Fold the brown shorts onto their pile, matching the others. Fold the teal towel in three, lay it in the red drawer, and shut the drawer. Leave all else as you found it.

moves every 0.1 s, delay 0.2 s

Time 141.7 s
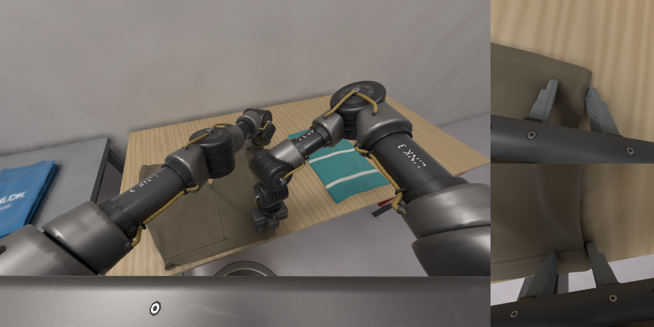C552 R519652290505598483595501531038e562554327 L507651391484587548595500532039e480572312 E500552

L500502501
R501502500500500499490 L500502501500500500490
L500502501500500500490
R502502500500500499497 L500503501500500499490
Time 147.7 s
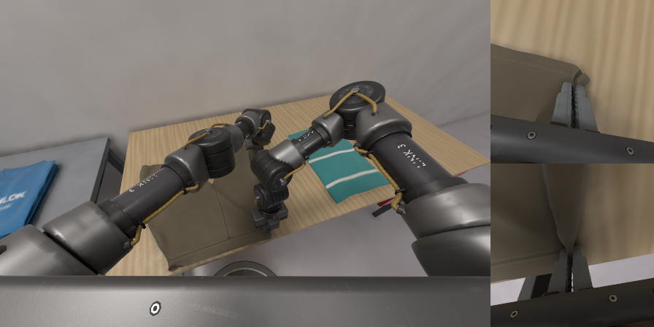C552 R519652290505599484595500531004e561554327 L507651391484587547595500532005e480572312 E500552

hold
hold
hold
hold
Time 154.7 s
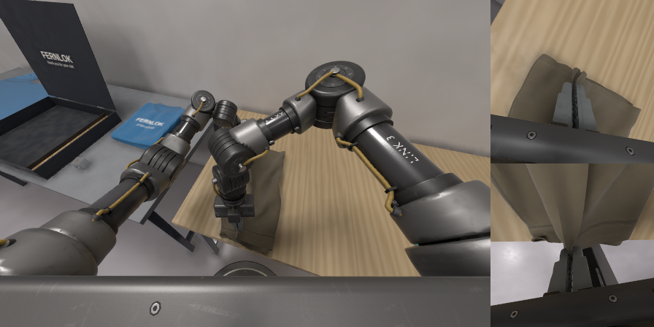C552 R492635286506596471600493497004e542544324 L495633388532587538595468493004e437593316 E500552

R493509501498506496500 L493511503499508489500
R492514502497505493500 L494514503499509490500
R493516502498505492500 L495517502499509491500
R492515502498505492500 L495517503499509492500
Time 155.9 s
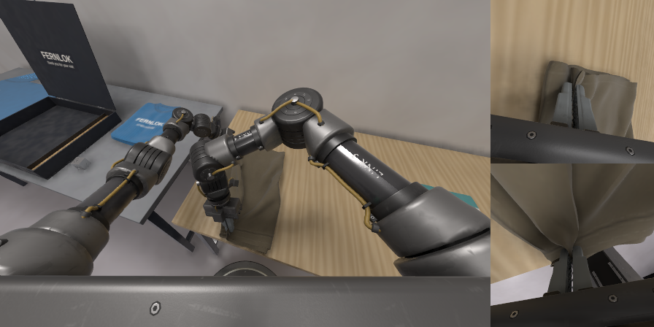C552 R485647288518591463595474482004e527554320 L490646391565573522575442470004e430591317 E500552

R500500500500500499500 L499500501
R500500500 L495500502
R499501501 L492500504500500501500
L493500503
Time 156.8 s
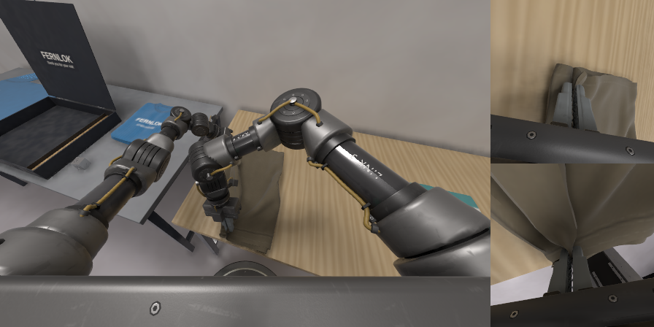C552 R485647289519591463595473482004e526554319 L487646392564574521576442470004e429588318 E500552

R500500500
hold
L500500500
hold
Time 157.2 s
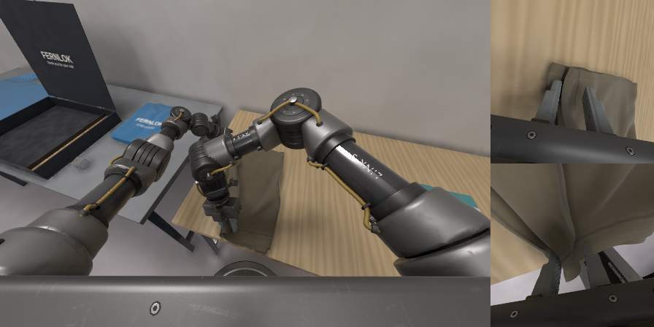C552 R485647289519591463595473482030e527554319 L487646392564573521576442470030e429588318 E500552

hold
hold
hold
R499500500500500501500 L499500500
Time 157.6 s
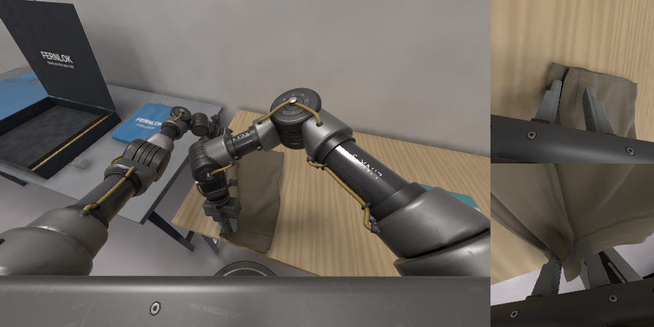C552 R485647289519591463595473482030e526554319 L487646392564573521576442470030e430588318 E500552

R492500502501501505500 L494500502501500502500
R484500504503502510503 L487500504501499504503
R481500505504502513500 L484499504501499505503
R482500505504502513500 L485499503501499505503
R489500503502502508497 L491500502
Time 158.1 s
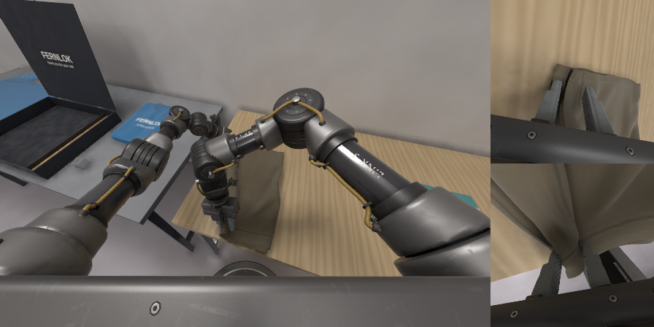C552 R481647290509593465597484480031e530555321 L483647393561576523578446470033e427588318 E500552

R496499501
hold
hold
R500500500
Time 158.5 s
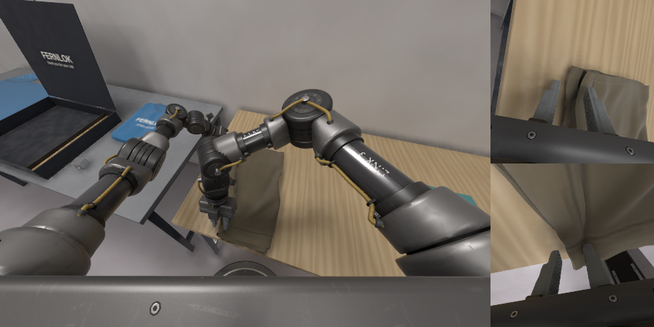C552 R477647291499594467597493478030e533556322 L480647394559578524580448470033e426588318 E500552

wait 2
R502482502502500502506 L497481498499497505503
R504463504504500504510 L493463497498494509507
R505456504505500504500e517465506 L492456496497493510500
R507458504505499504510e518465504 L493459495496492510503
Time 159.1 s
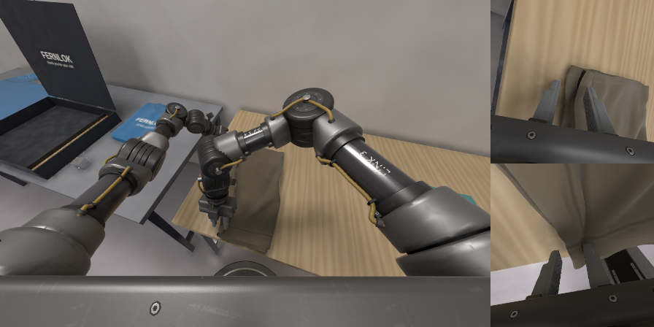C552 R477642291497595469597496478030e537550323 L479641393554580525584452473033e424587318 E500552

R517472506505493503500 L494471493495490506500e495482507
R528488508505487501500 L494487490494487501500e484488503
R532494510505484500500 L493494489493486499500e480489501
R533495510506483500505 L493495487493487499505e482489501
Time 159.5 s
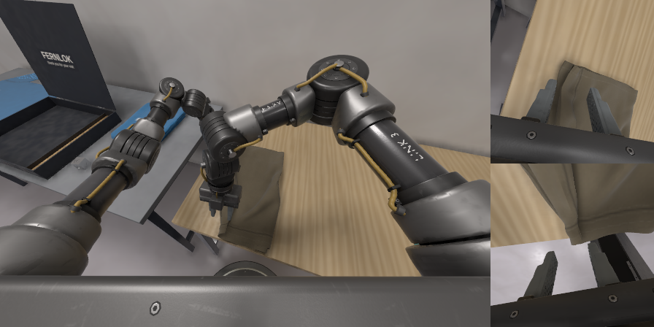C552 R483627294494597477599503484043e544538324 L476627391542587526591460488042e421580321 E500552

R534495509506483500500 L494494487493487499500e483489500
R534494508506484500500 L495494487493486499500e485489500
R533494509506484500500 L494494488493486499500e484488499
R533494509506483500505 L494494488493487498505e486488500
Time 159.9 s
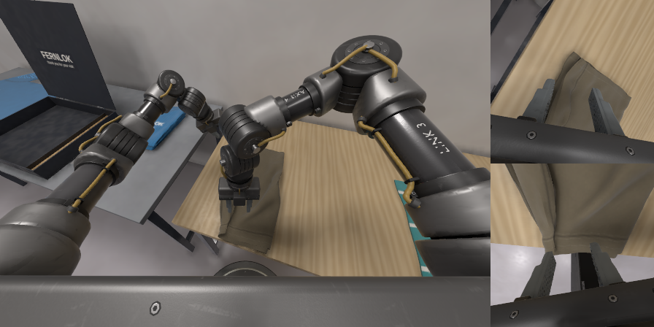C552 R497625298498599484599503510048e554531325 L473625385538589526590458511047e413576321 E500552

R533495509506483500500 L494494488493487498500e488488500
R533494509506484500500 L494494488493486499500e488488499
R532494509506484500500 L494494488493486499500e489486500
R533494510506484500505 L494494487494486499505e489487500
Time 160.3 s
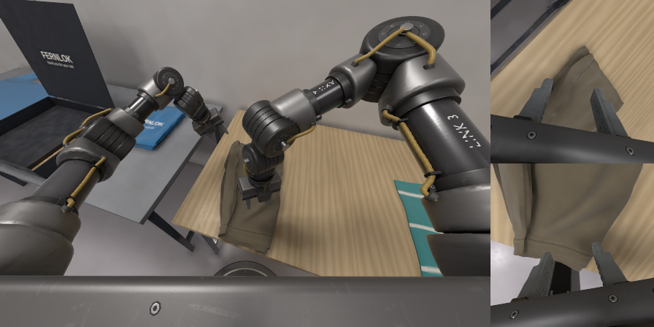C552 R512622302500600493594502535053e565526324 L471622380535591524584459534052e408571320 E500552

R533494509506484499500 L494494487494486499500e491488500
R532494509506483499500 L494494488493487499500e491487499
R531494510506483500500 L494494488493487499500e493487500
R532494510506484500505 L494494488493486499505e492487499
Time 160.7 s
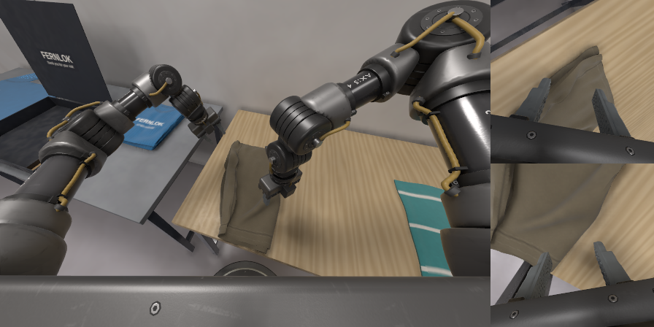C552 R526620307501600503582498557058e578522322 L468620374531592523574462555057e403565320 E500552

R533494509506484500500 L495494488493486498500e493486500
R532494509506483500500 L495494488494486498500e492487499
R531494509506484500500 L494494487494487499500e493488499
R532494509506484500505 L494494487493487499505e494488499
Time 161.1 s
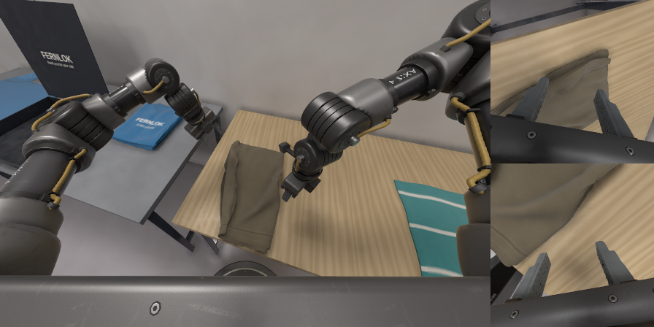C552 R540617311499599512566492575063e594521317 L466617369529594520560466573062e399560319 E500552

R532494509506483500500 L494494488493486499500e493487498
R532494509506483500500 L495494487493486499500e494489498
R531494509507484500500 L495494487494487499500e494490498
R529494508506485500500 L495495488494488499500e493488497
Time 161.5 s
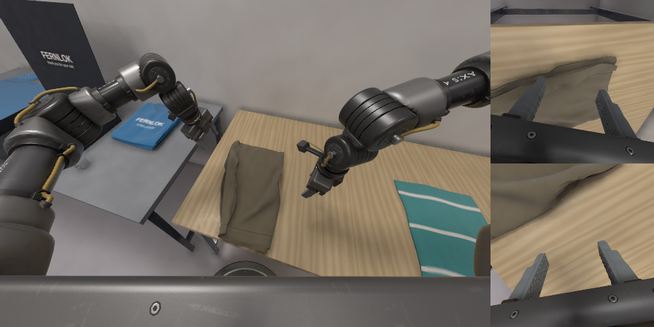C552 R554614315494598520545485588068e615522308 L463614364527595517542473586067e396555319 E500552

R518496505503490500500 L496497493496492499500
R506498501501497500503 L499498498498497500503
hold
hold
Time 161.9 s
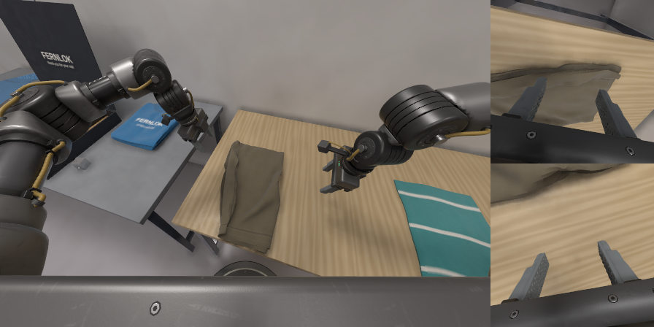C552 R563612318490596525528479594068e627525299 L461613360526596514529479593067e394552318 E500552

R500500500500500500500
hold
R500500500
hold
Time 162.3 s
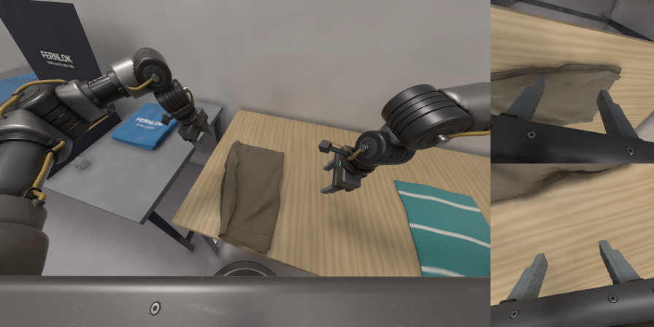C552 R564612318490596525529479593071e627525298 L462613360525596513529479594070e395551318 E500552

L499500500
hold
hold
hold
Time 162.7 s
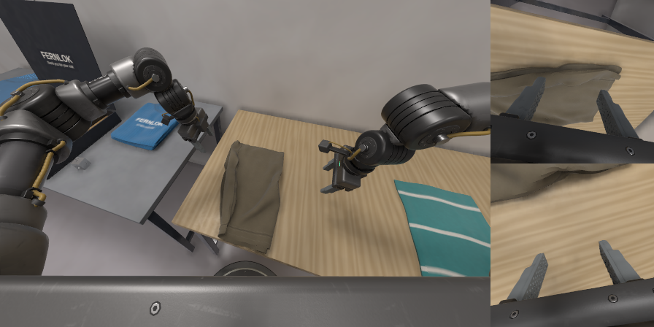C552 R563612318490596525529479593071e627525299 L461613360525596513529479593070e395551318 E500552

L500499499
hold
hold
hold
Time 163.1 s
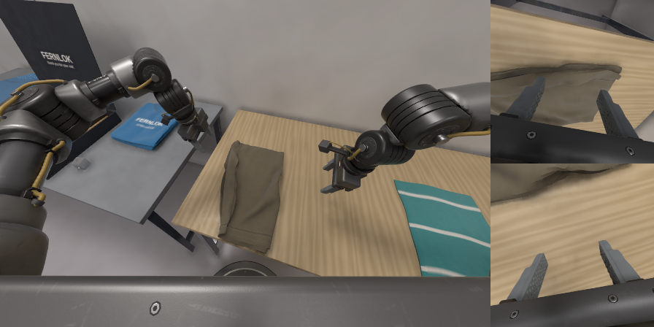C552 R563612318490596525529479593071e627525299 L461613360525596513529479593070e395551318 E500552

L504504493501507501497e500497501
L509509487502514503500e503493502
L511511485503516505500e506488503
L510510485503516505495e506487503
L509510485503516505500e507490503
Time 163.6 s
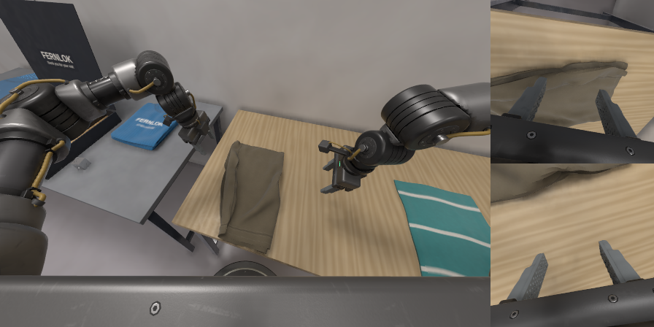C552 R563613318490596525529479593071e627526299 L464616356524596512542479588067e396549319 E500552

L510509485502516505500e510488504
L510511484502516504500e511488503
Re500497499 L510510485502516504495e512488504
L510510485502516505500e514494505
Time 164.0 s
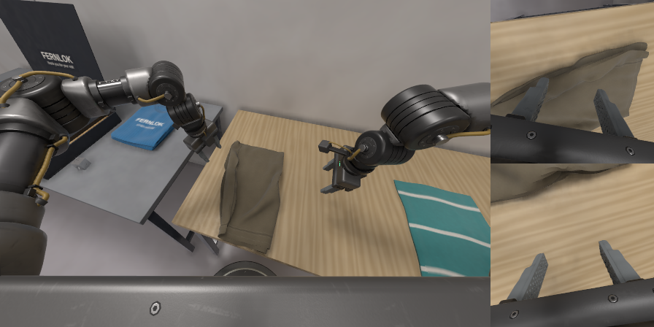C552 R563612318490596525529479593071e627525298 L468620350519598511563479575062e400543320 E500552

L510509485503516505500e515498505
L510511484503516505500e514495504
L510510485502516504495e516491504
L510509486502516504500e517494504
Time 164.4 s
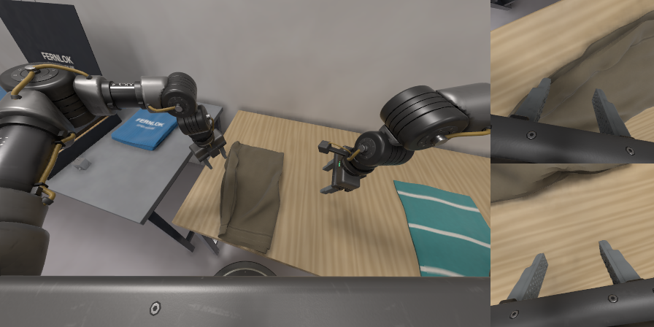C552 R563613318490596525529479593071e627525299 L473625343515598510581482556057e407541322 E500552

L510510486503516505500
L509511485502516505500
L510509485502516505495
L510510485503516505500
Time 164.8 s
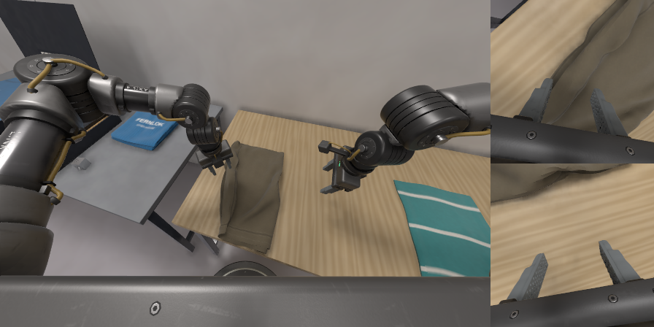C552 R563613318490596525529479593071e627525299 L477629337510599511593486534052e414540324 E500552

L510510485503516504500
L510510486502515504500
L510511486502514504500
L509516488501509503500
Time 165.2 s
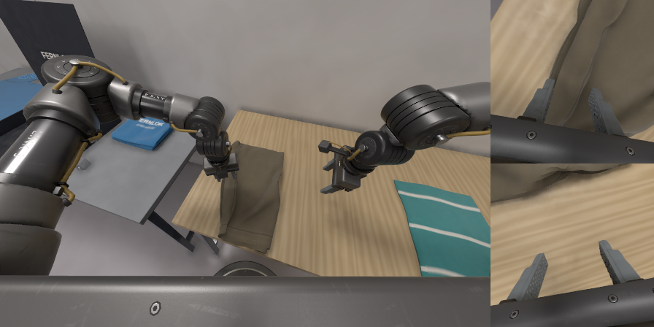C552 R563613318490596525529479593071e627525299 L481633330507599513599492510047e423542326 E500552

L509522490501504501497
L509525491
L509523492
L506514495
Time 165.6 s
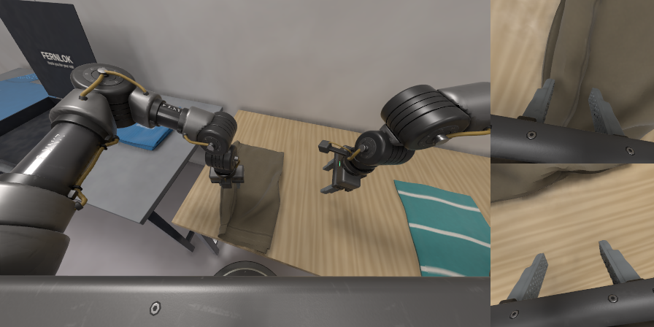C552 R563613318490596525529479593071e627525299 L486641326505599514600496498047e429549327 E500552

hold
hold
hold
hold
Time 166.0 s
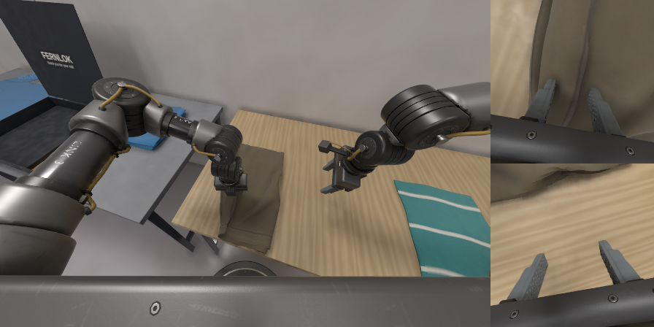C552 R563613318490596525529479593071e627525299 L488646324505599514600495499044e431552327 E500552

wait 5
L499501501
L500503500
L500504500
L500503500499499500500
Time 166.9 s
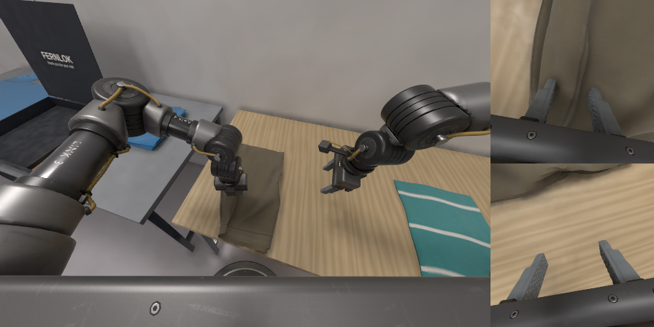C552 R563613318490596525529479593071e627525299 L487647324505599514600495499044e431552326 E500552

L499503500
L500503500
L500503500
L500503500
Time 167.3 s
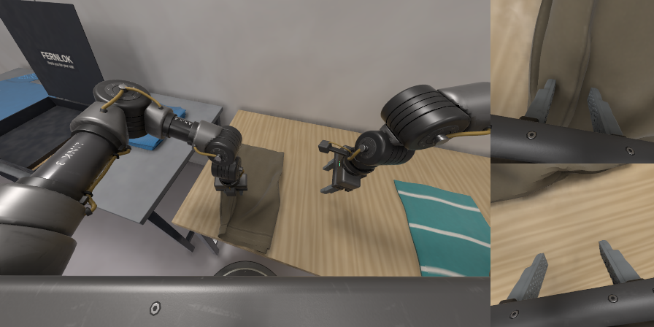C552 R563613318490596525529479593071e627525299 L487648324505599513600496499044e431554326 E500552

L500503500e502499500
L500503499
L500503499
L499504500500500501500
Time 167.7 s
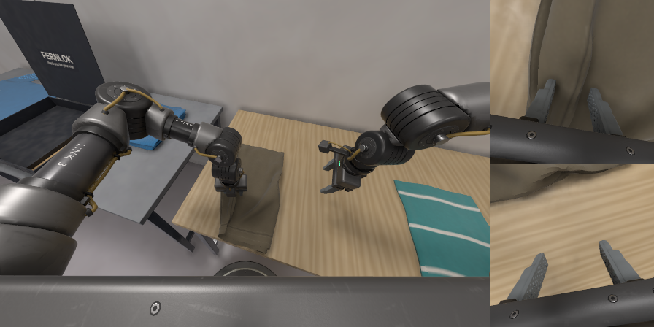C552 R563612318490596525529479593071e627525299 L487649324505599513600496499044e432554326 E500552

hold
L500501500
hold
hold
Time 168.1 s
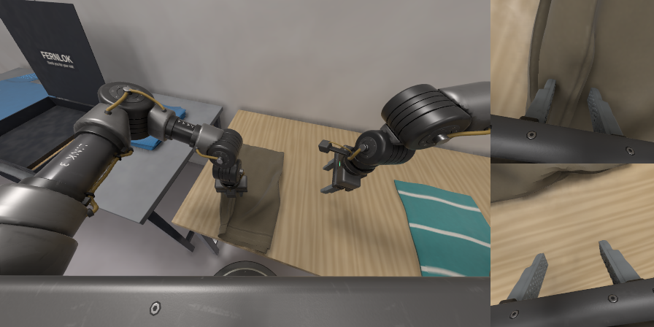C552 R563612318490596525529479593071e627525299 L487651324504599513600496499044e432554326 E500552

L498500500500500500490
L497500500500500500490
L496500500500500500490
L496500500500500500490
L496500500500500500490
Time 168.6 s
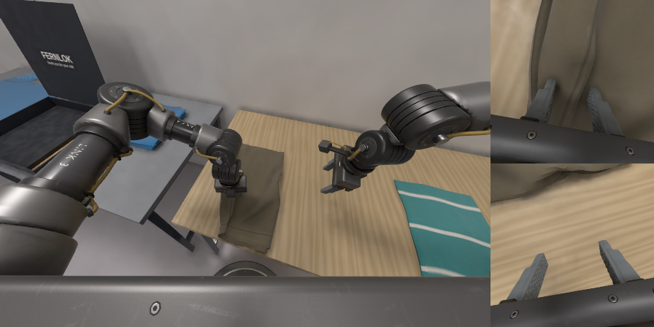C552 R563612318490596525529479593071e627525299 L487651324504599513600496499034e431554326 E500552

L496500500500500500490
L496500500500500500490
L496500500500500500491
L496500500
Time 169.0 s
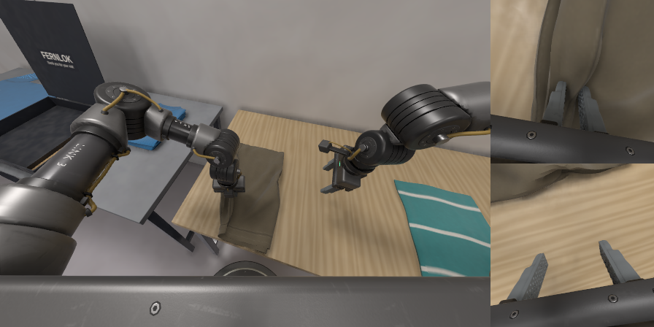C552 R563612318490596525529479593071e627525299 L485651324504599513600496499014e430554326 E500552

L496500500500500500495
L496500500
L496500499
hold
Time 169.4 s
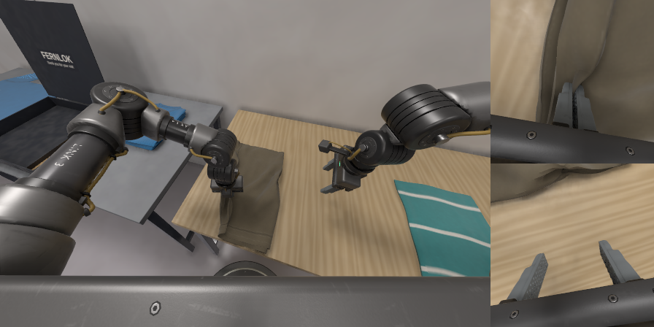C552 R563612318490596525529479593071e627525299 L483651324504599513600496500002e428554326 E500552

L499500500
hold
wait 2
L498496500
L496492500
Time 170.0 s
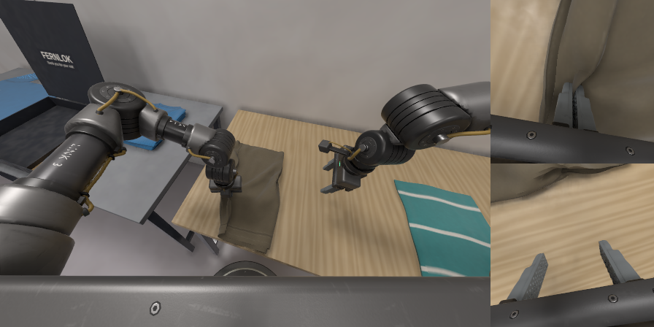C552 R563612318490596525529479593071e627525299 L482651324504599513600496500002e427554326 E500552

L496490500
L496490500
L496490500
L497491500
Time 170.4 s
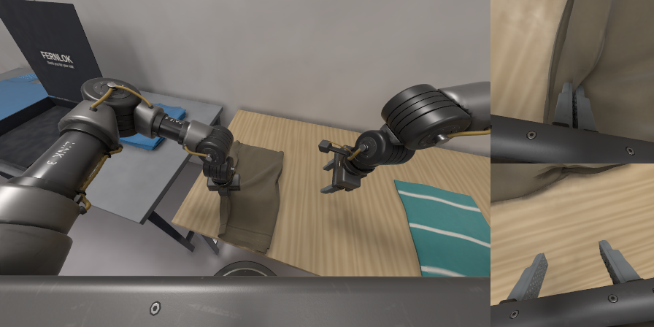C552 R563612318490596525529479593071e627525299 L481647324504599513600496499002e425551326 E500552

L498494500
hold
hold
hold
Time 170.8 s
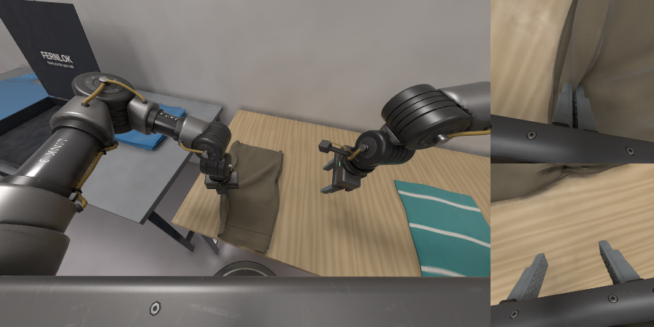C552 R563612318490596525529479593071e627525299 L480644324504599513600496499002e424549326 E500552

L497497500499500496500
L495494500498500492500
L493492500497501491500
L492492499497501491500
L493492500497501491500
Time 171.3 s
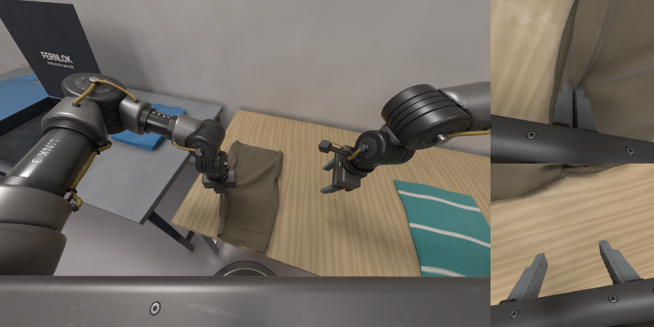C552 R563612318490596525529479593071e627525299 L478643324511599511599489500002e414549325 E500552

L494493500497501490500
L494497501497501489500
L493503500497501489500
L492506500496501488500
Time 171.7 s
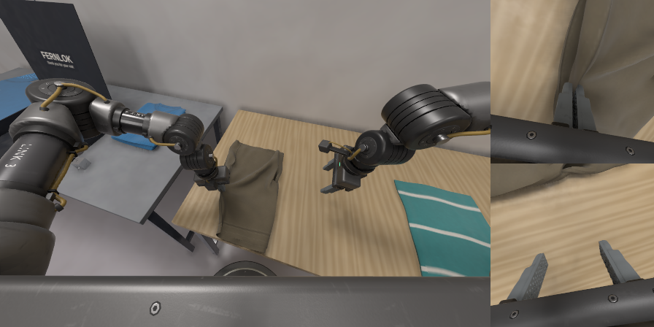C552 R563612318490596525529479593071e627525299 L476639324525597507597475499002e399552320 E500552

L492506501496501488500
L492505501497500488500
L493505500497500489500e472513482
L496503500498500492500e484506489
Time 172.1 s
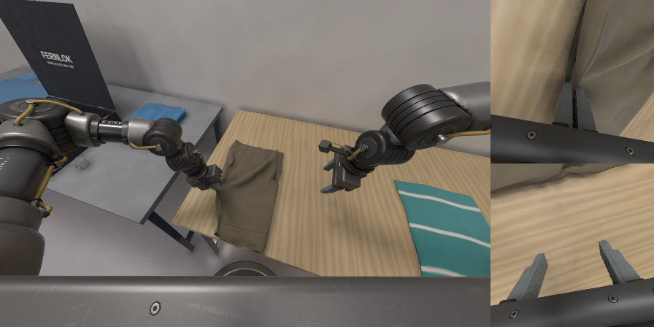C552 R563612318490596525529479593071e627525298 L473642324541591501591459499002e385559313 E500552

Le494501496
hold
hold
hold
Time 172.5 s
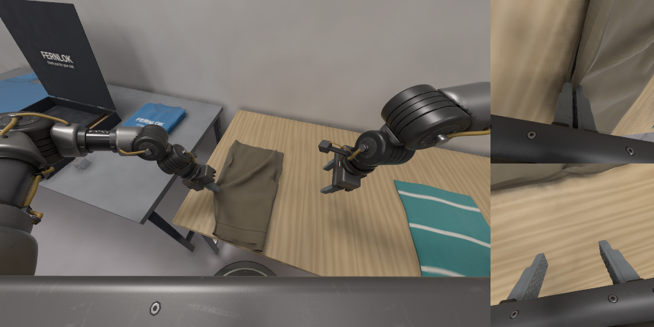C552 R563612318490596525529479593071e627524299 L471643324549587499587451500002e381560310 E500552

hold
hold
hold
L502502501
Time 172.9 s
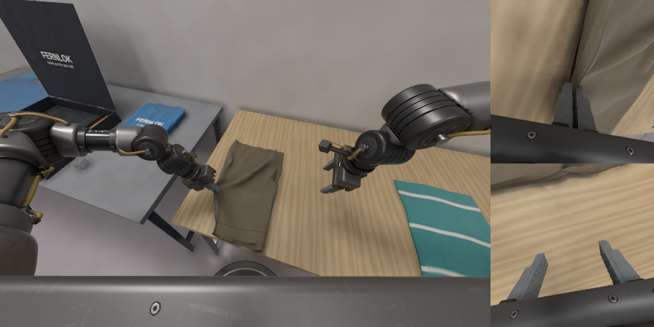C552 R563612318490596525529479593071e627524299 L471643324549587499587451500002e381560310 E500552

L505505502499501499500
L507507503
L506507503500500499500
L506506503500500499500
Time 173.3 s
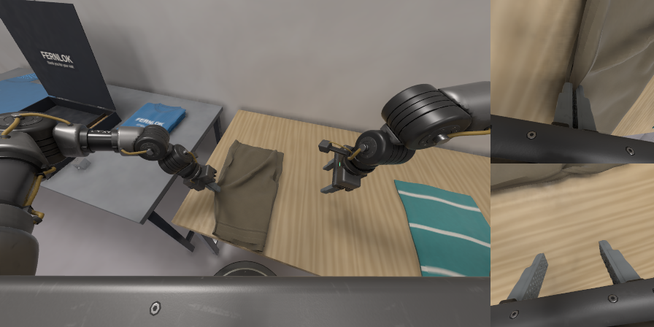C552 R563612318490596525529479593071e627524299 L472644325550587498587450500002e383562311 E500552

L506505503
L504503501500500499500
hold
hold
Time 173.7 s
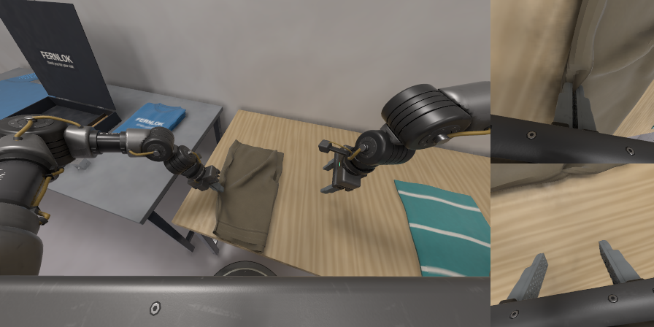C552 R563612318490596525529479593071e627524299 L475647326551586498586449500002e385564312 E500552

L500500500
L500500500500500500522
hold
hold
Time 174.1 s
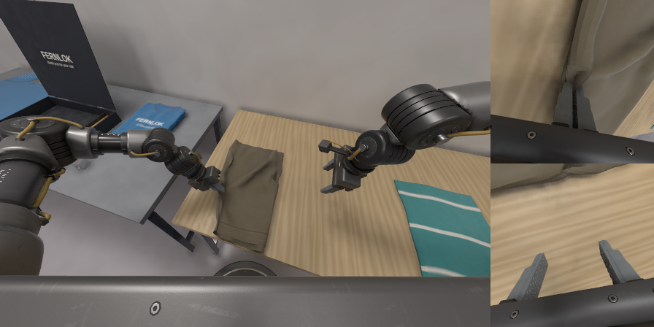C552 R563612318490596525529479593071e627524299 L475647326551586498586449500007e384564311 E500552

hold
hold
hold
L487497502
L475492504500500500505
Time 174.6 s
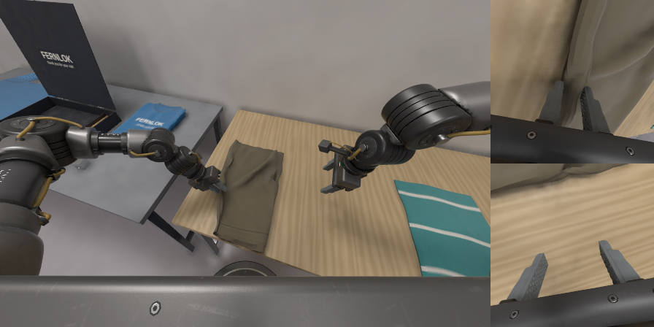C552 R563612318490596525529479593071e627524299 L475647326551586498586449500024e384564311 E500552

L477483507499497501500
L484476509497493504507
L489474510497491506500
L491473511497490507505
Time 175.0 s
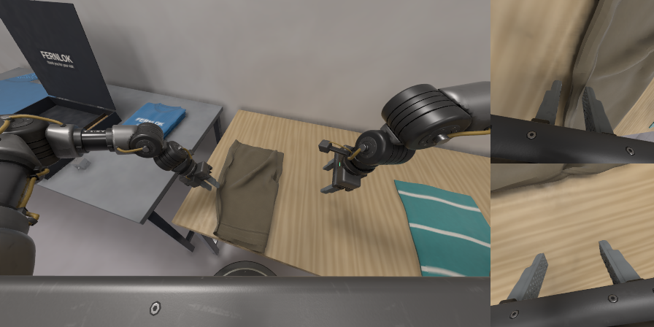C552 R563612318490596525529479593071e627524299 L466640329549587499587451505035e379558308 E500552

L491473510497491506500
L490475510497491505503
L494483511496488504500
L499491513496485502504e507489504
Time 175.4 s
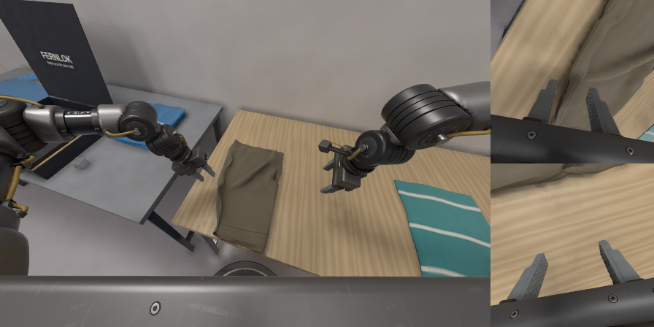C552 R563612318490596525529479593071e627524299 L462629334541591501589459520043e379549309 E500552

L502496513495484501500
L502496514495484501504
L501496513495485501500
L501496513495485501504
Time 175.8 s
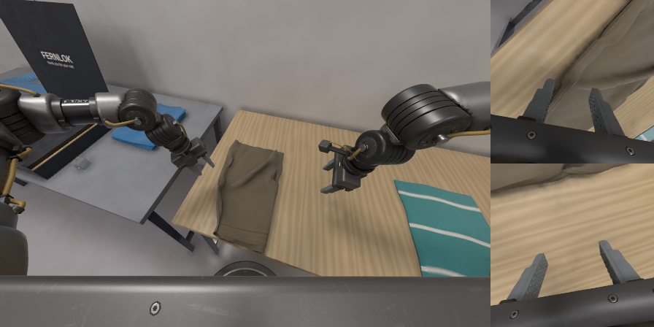C552 R563612318490596525529479593071e627524298 L462626339538592504582464543051e381546311 E500552

L501496513495484501500
L501496513496484501503
L501495513496484501500
L502495513495484501504
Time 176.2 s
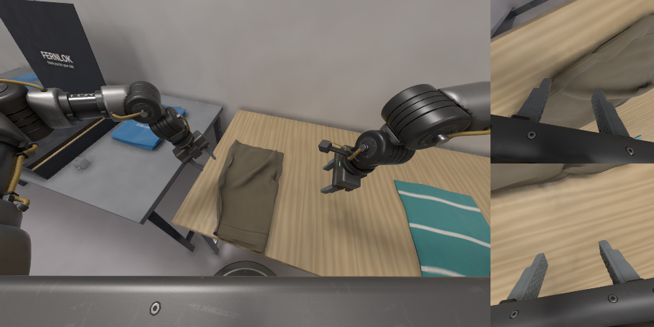C552 R563612318490596525529479593071e627524299 L462624345536593506570469564058e385545313 E500552

L501496513495484501500
L501496513495484501504
L501495513495484501500
L501495513496484501504
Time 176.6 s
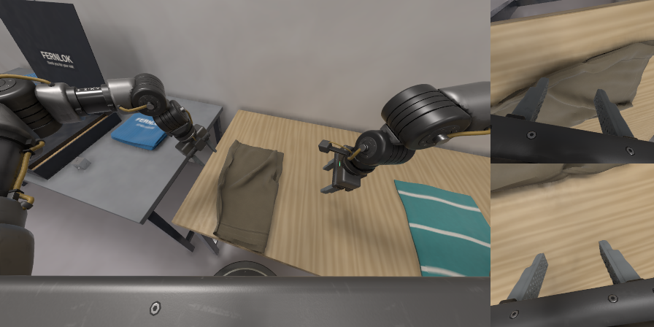C552 R563612318490596525529479593071e627524299 L463622351533594507553475581066e388544315 E500552

L502496513496484501500
L501496511496486501500
L501497507497491500500
hold
